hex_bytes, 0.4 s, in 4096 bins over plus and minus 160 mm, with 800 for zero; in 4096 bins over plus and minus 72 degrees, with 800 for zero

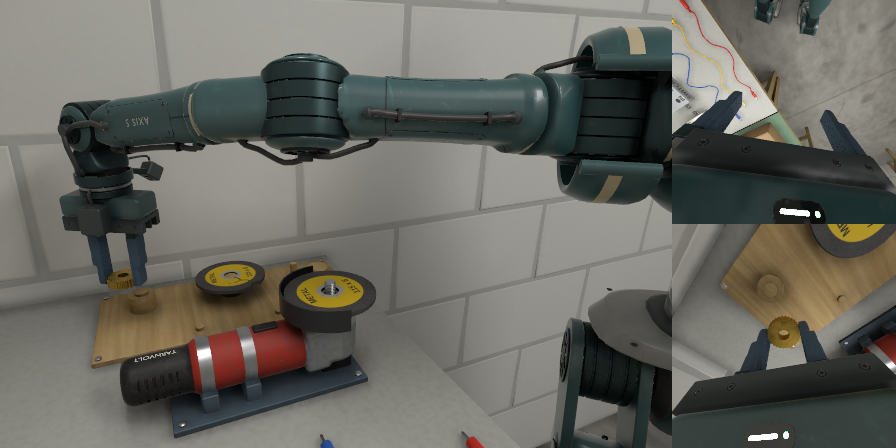R -303 279 562, 0 100 1, 99 0 -12, 40. L 427 25 131, 0 100 0, 94 0 -33, 110. Base. Camera 363, 0 34 94, 100 0 0

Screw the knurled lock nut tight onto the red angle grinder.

7A6A1C52580480031EB8E800800800800800800000800800800
